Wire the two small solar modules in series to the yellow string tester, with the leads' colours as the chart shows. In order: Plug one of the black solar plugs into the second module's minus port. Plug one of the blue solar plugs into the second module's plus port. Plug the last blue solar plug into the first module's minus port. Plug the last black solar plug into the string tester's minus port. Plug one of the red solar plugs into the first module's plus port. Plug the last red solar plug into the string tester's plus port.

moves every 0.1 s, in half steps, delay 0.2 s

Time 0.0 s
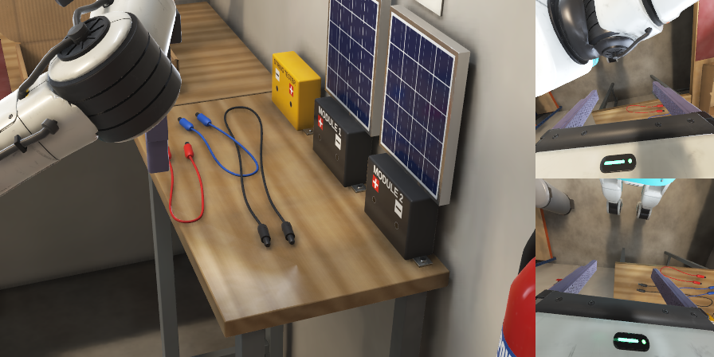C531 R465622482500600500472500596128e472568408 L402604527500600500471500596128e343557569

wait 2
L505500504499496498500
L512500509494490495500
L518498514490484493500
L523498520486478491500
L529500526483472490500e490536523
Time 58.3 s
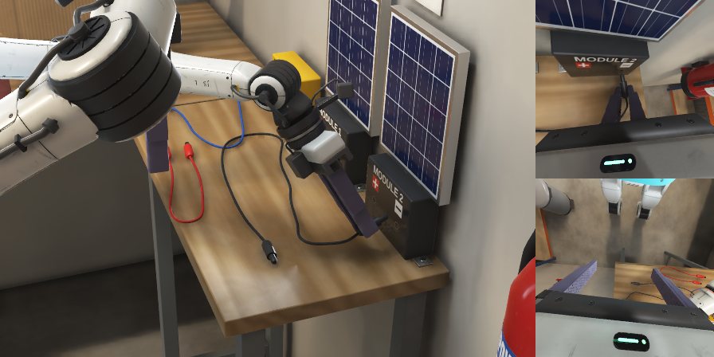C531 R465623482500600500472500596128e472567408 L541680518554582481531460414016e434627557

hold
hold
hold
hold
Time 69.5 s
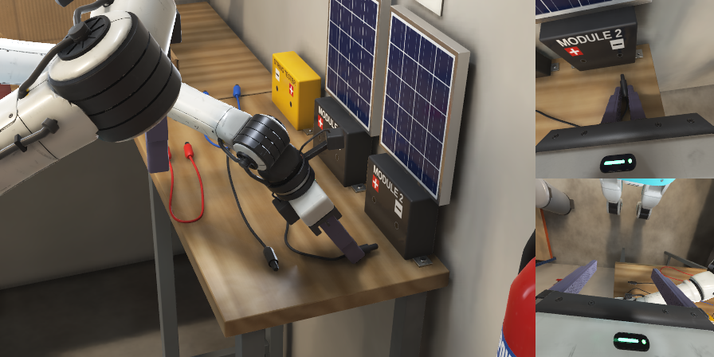C531 R465623482500600500472500596128e472567408 L536689517553582520534500406016e440626548

hold
hold
hold
hold
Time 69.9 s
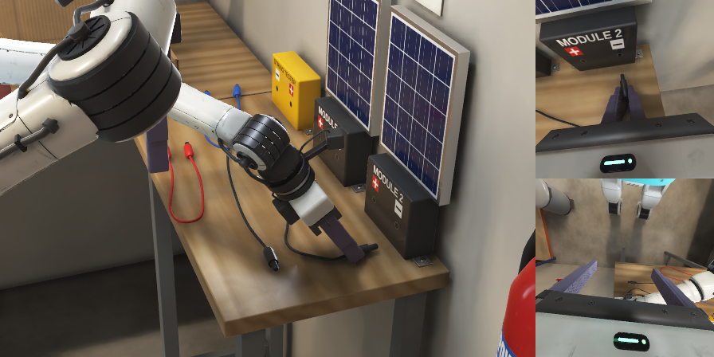C531 R465623482500600500472500596128e472567408 L536689517553582520534500406016e440626548

hold
hold
hold
hold
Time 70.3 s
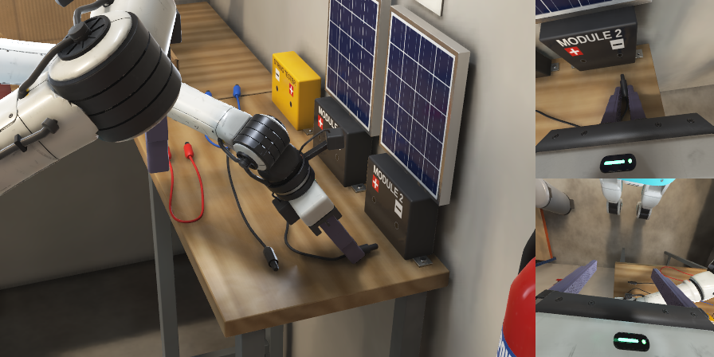C531 R465623482500600500472500596128e472567408 L536689517553582520534500406016e440626548

hold
hold
hold
hold
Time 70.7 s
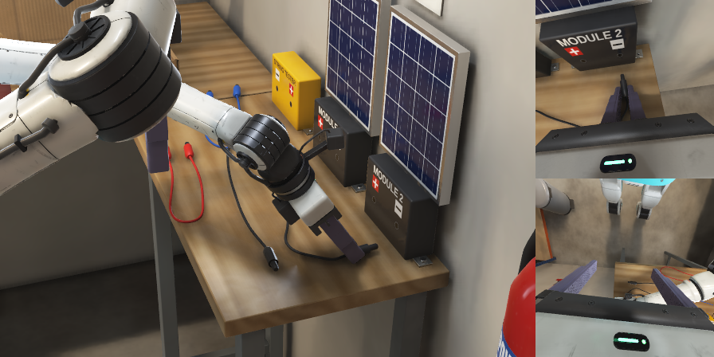C531 R465623482500600500472500596128e472567408 L536689517553582520534500406016e440626548

hold
hold
L502490499
L502480499498500501500
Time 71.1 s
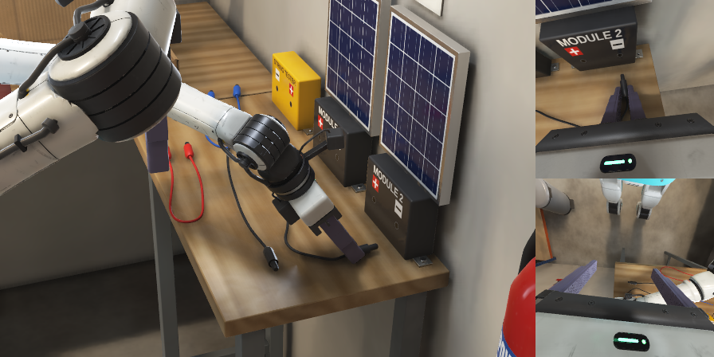C531 R465623482500600500472500596128e472567408 L536689517553582520534500406016e440626548

L502470499498500507500
L503466500497500510500
L510470500497500510500
L515478504496500508500
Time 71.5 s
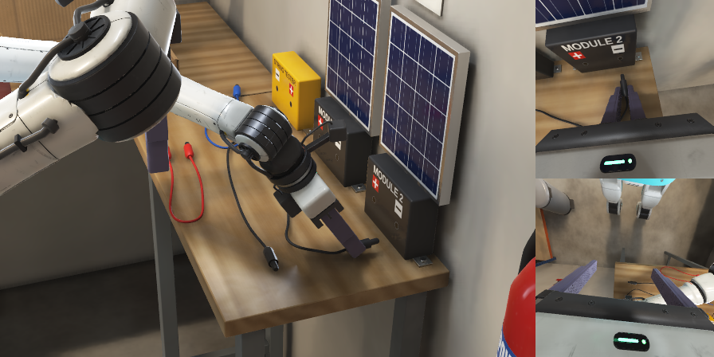C531 R465623482500600500472500596128e472567408 L537685517552583519535500406016e440624547

L515488504
L511494502
L507498500
L506498501
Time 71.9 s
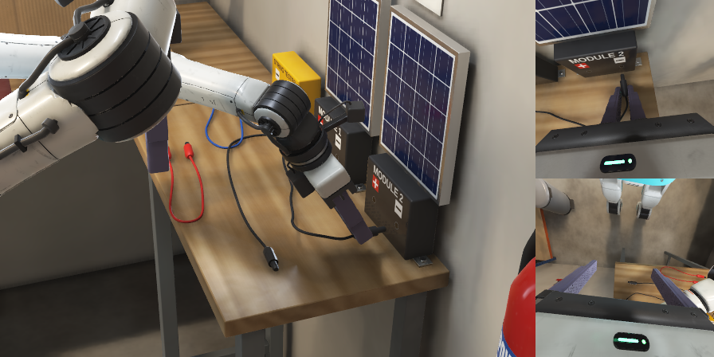C531 R465623482500600500472500596128e472567408 L539680518547587517534500406016e442621544

hold
hold
hold
hold
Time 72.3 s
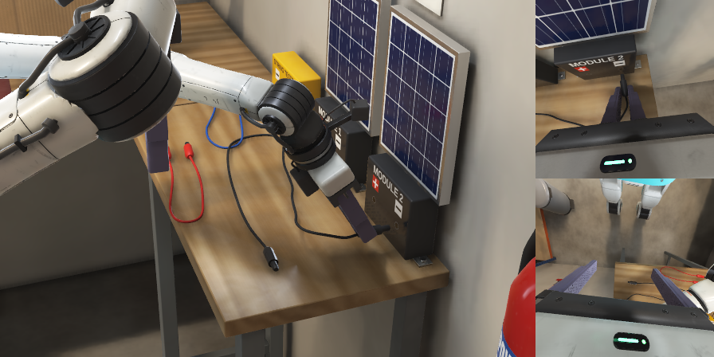C531 R465623482500600500472500596128e472567408 L540680518547587517534499406016e443620543

hold
hold
hold
hold
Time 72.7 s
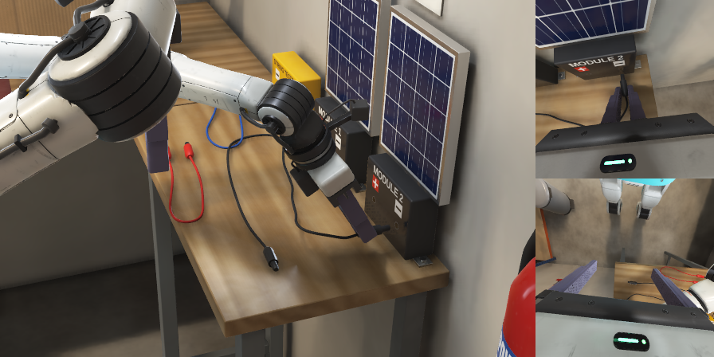C531 R465623482500600500472500596128e472567408 L540680518547587517534499406016e443620543

hold
hold
hold
hold
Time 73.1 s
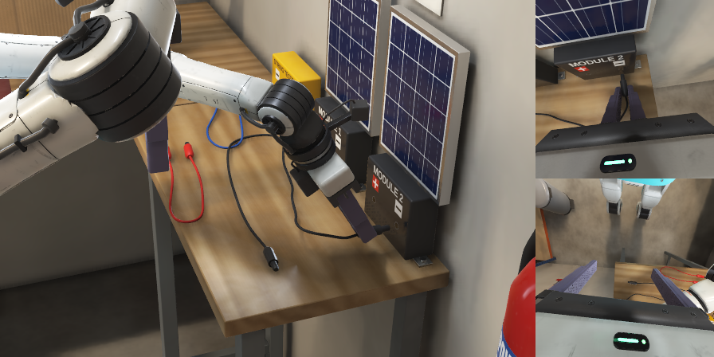C531 R465623482500600500472500596128e472567408 L540680518547587517534499406016e443620543

hold
hold
hold
hold
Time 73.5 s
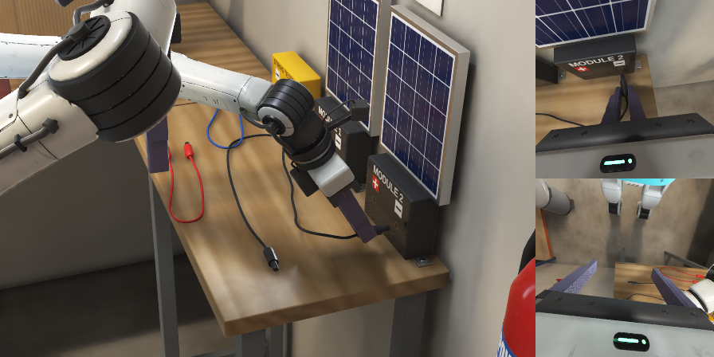C531 R465623482500600500472500596128e472567408 L540680518547587517534499406016e443620543

L505500504501500502500
L513500508
L516498508
L515498506
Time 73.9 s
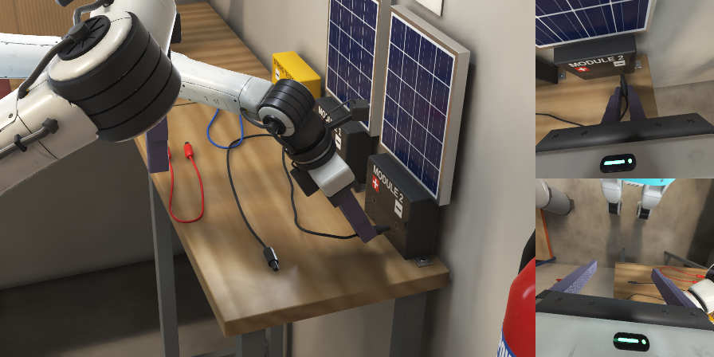C531 R465622482500600500472500596128e472567408 L541680518547587517534500406016e443620543

L516500505
L516500505
L515500506502500499500
L519500508
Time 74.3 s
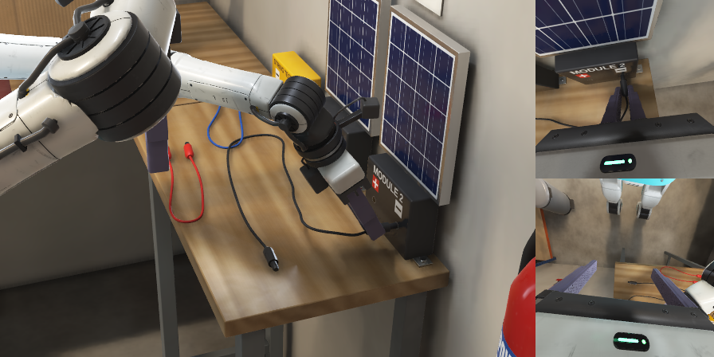C531 R465622482500600500472500596128e472567408 L544679520546587517534500406016e445619538

L524500509
L524500509
L528498511
L534498512
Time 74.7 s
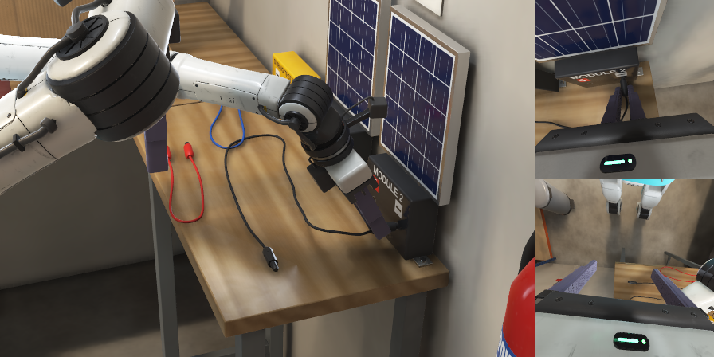C531 R465622482500600500472500596128e472567408 L546680520545588517535501406016e446618534

L531498512
hold
hold
hold
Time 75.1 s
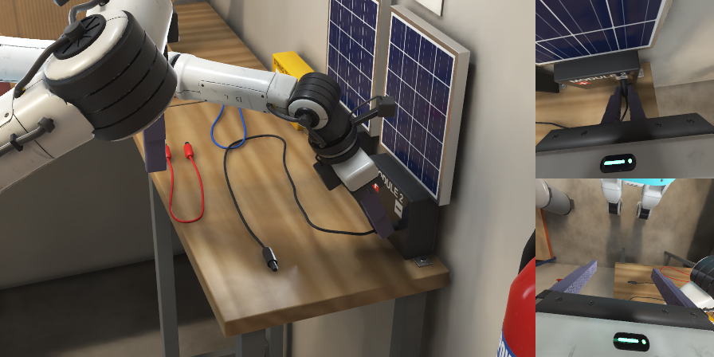C531 R465622482500600500472500596128e472567408 L547680521543589517535501406016e447618531

L524498509
L514498505
L503498500
L498498497
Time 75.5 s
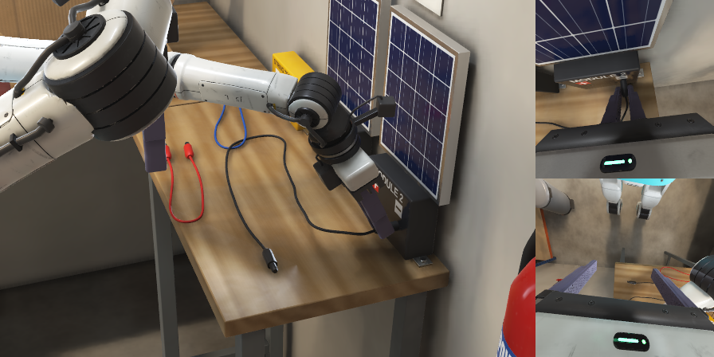C531 R465622482500600500472500596128e472567408 L547680521543588517535501406016e446618532

L495498496
hold
hold
hold
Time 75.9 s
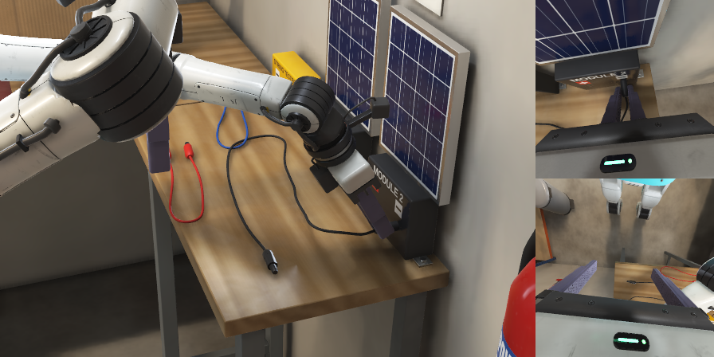C531 R466623482500600500472500596128e472567408 L547680521547587518534501406016e446619536

L498498497498500501514
hold
hold
hold
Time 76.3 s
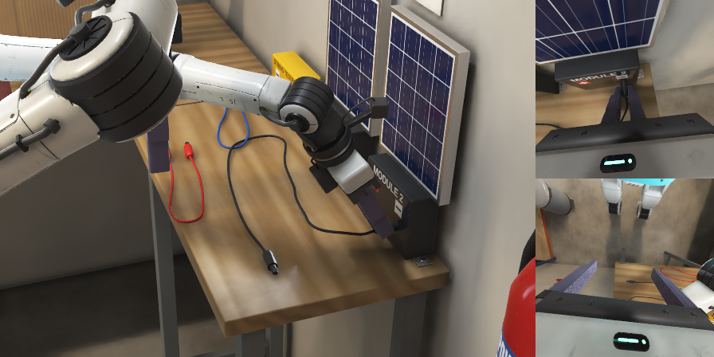C531 R466623482500600500472500596128e472567408 L547680521547587517534500406016e445619536

hold
L501500502
hold
hold
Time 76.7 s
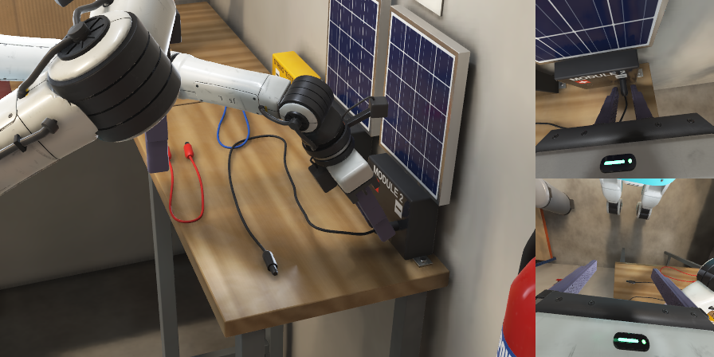C531 R465623482500600500472500596128e472567408 L547680520547587517534500406030e445619536

hold
hold
hold
hold
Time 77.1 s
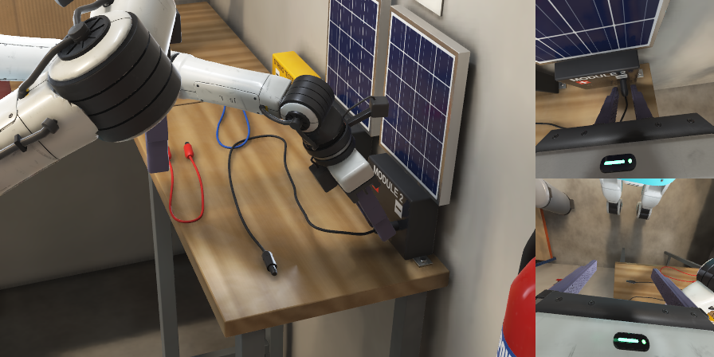C531 R465623482500600500472500596128e472567408 L547679521547587517534500406030e445619536

hold
hold
hold
hold
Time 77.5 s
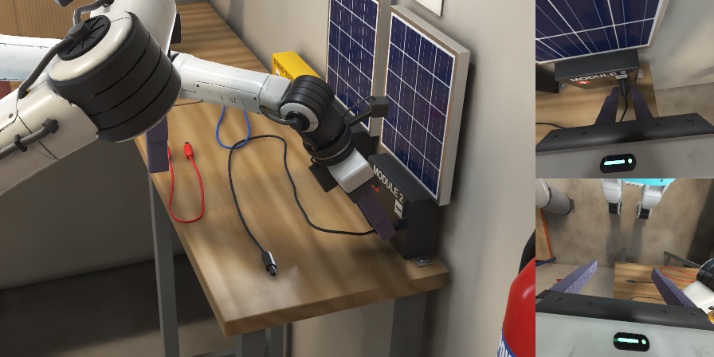C531 R465623482500600500472500596128e472567408 L547679520547587517534500406030e445619536

hold
hold
hold
hold
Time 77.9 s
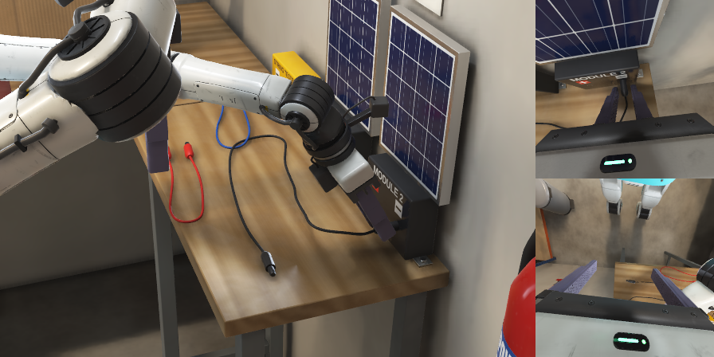C531 R465623482500600500472500596128e472567408 L547680520547587517534500406030e445619536

hold
hold
hold
hold
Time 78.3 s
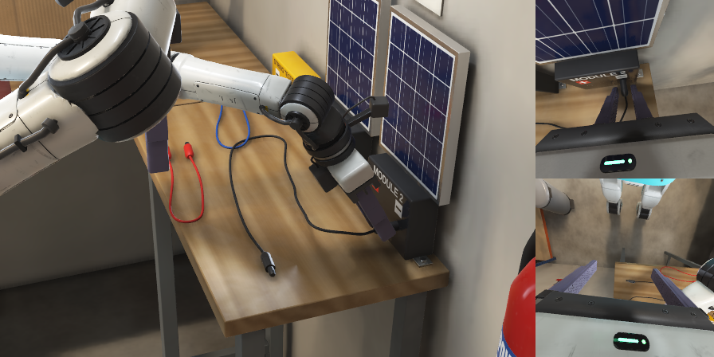C531 R465623482500600500472500596128e472567408 L547680520547587517534500406030e445619536

hold
hold
hold
L492478503
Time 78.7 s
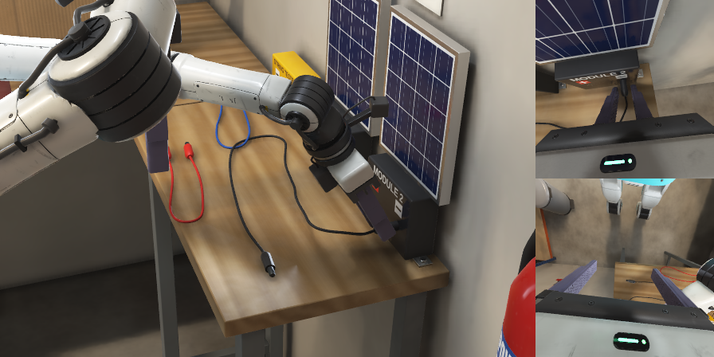C531 R465623482500600500472500596128e472567408 L547680520547587517534500406030e445619536

L481456512
L467452542501494502500
L454466572501488502500
L450482590501484502500
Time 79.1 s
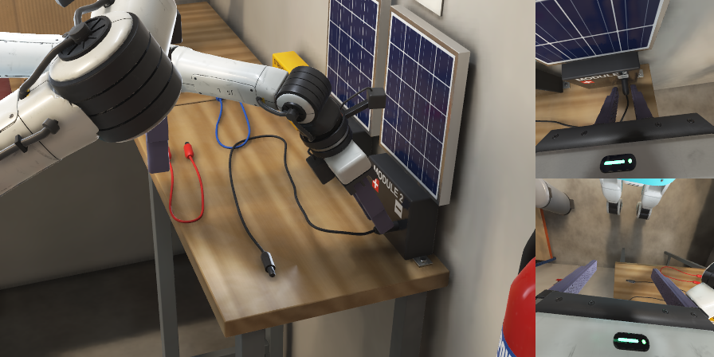C531 R465622482500600500472500596128e472567408 L544673522547587518535500406030e444616543

L451496597501482502500
L452502599502480503500
L452502599504480502500
L453502598504480502500
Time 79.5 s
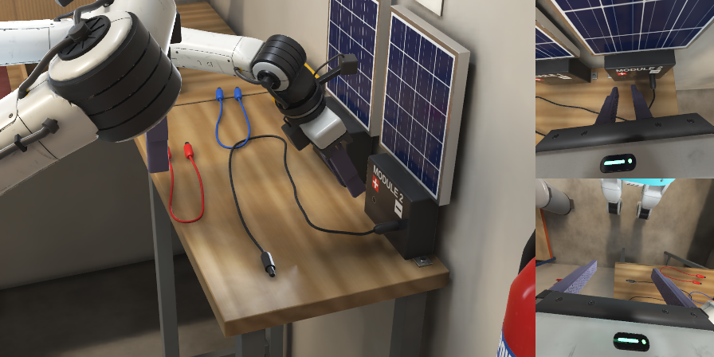C531 R465623482500600500472500596128e472567408 L535670539544587523544502410030e437616556

L453502598503478500500
L453502598504478499500
L451502597504476499500
L452502596504476499500
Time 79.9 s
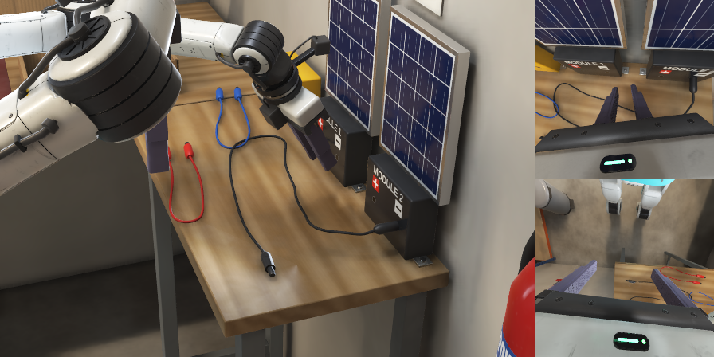C531 R465623482500600500472500596128e472567408 L524670561539586532558504418030e429616568

L453502598506476498500
L453502598506476498500
L453502598506476498500
L453500598506476495500
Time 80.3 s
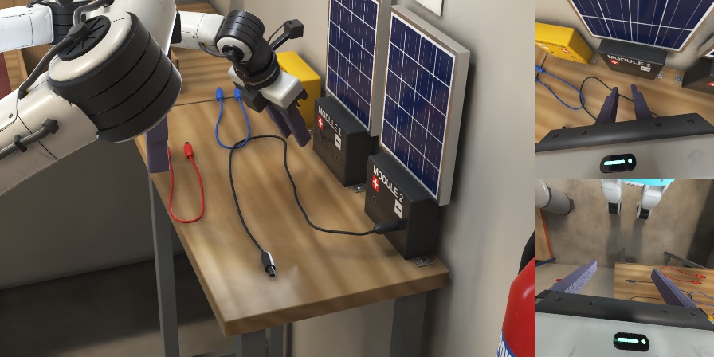C531 R465623482500600500472500596128e472567408 L512671584533584543573506432030e417616579

L453502598508476494500
L452502596508478494500
L453500598508478494500
L453500598508480494500
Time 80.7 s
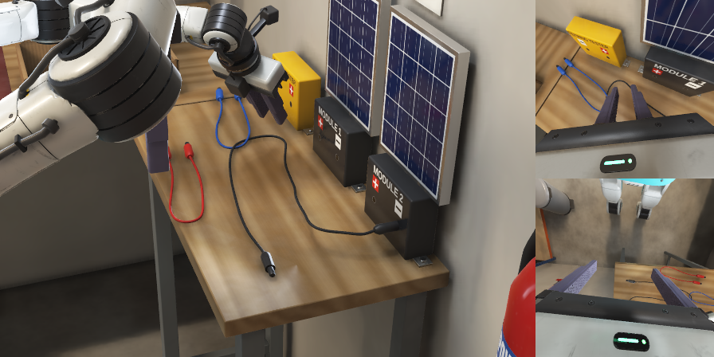C531 R465622482500600500472500596128e472567408 L502671606528581552584506446030e408617584

L452502596506480495500e463494518
L452502596508480494500e466494515
L453500598508482494500e470498513
L456506598508484494500e473500510
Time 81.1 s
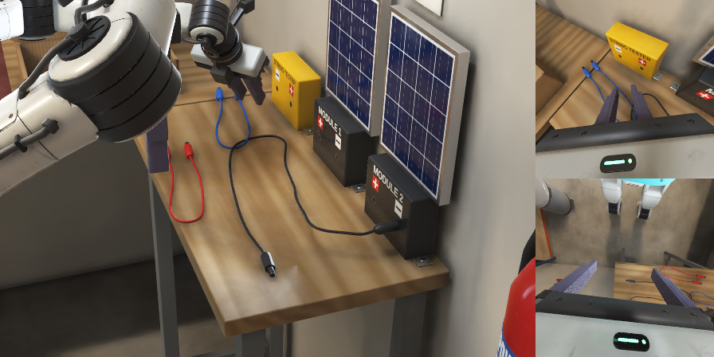C531 R465623482500600500472500596128e472568408 L491671627523577560592504460030e400616588

L461510597507486492500
L477520582505488494500
L492532563505490496500
L509534536503494498500
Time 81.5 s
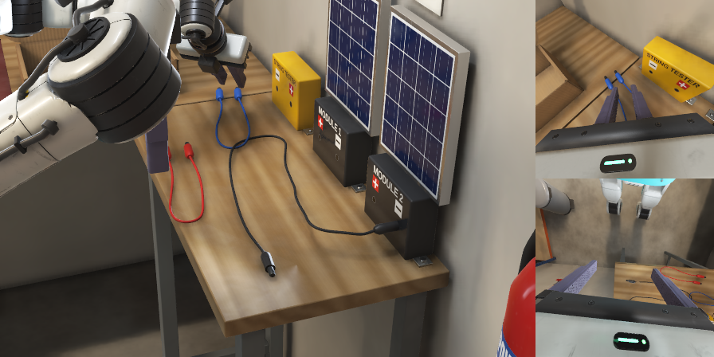C531 R465623482500600500472500596128e472568408 L482673648519572566596502471030e396617589

L514530515503496498500
L512518503
L506508501
hold
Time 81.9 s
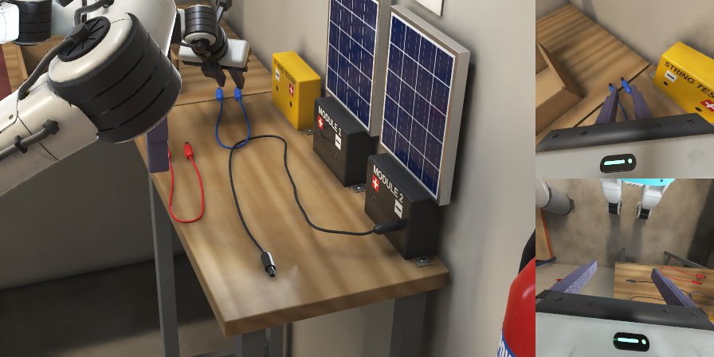C531 R465622482500600500472500596128e472568408 L483680655517571569597500476030e401620587

L500502500
hold
hold
L506506515
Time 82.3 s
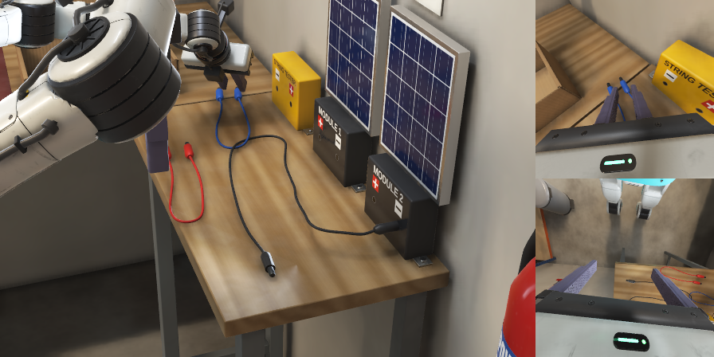C531 R465622482500600500472500596128e472568408 L484680655517570569597500476030e401620587

L510514530
L509524528
L507530520502502499500
L504528509
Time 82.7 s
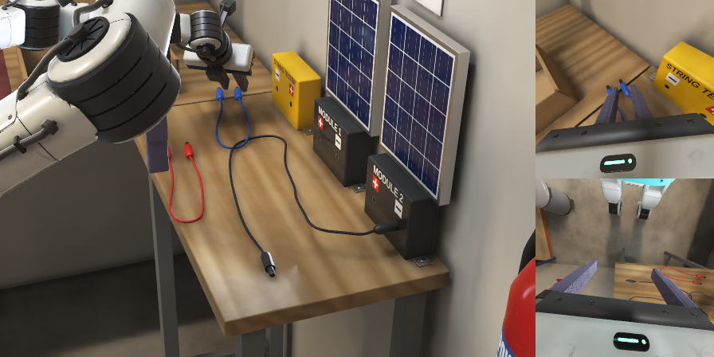C531 R465622482500600500472500596128e472568408 L485682658517570569597500476030e404621585

L502522503
L500512500
L500504500
hold
